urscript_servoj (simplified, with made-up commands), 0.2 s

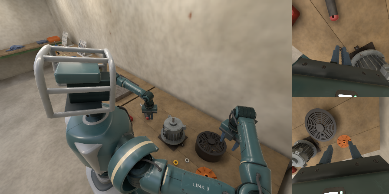R joints 88 63 -81 93 -90 97 -140, 476 -361 253, 0 1 -100, -16 -99 -1, 50. L joints 87 40 -107 112 -99 73 -64, 401 144 111, 1 -1 -100, 67 -74 1, 9. Torso joints 449. Base. Camera -29 -423 869, 46 64 -61, 76 -64 -10
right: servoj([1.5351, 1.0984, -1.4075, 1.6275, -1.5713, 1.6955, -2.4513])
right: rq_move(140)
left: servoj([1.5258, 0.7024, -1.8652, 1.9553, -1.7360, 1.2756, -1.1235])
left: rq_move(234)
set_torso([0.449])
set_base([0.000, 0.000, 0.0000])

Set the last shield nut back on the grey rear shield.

left: servoj([1.5704, 0.6749, -1.7834, 1.9611, -1.6633, 1.3600, -0.6738])
left: rq_move(254)
